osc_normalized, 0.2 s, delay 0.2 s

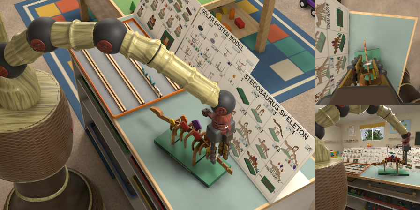R 758 -271 128, 3 -4 -100, -85 -52 -1, 35. Camera 462 -1217 1466, 5 67 -74, 100 -9 -1

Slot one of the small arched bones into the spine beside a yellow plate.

[0.000, 0.000, 0.000, 0.000, 0.000, 0.000, 0.30]
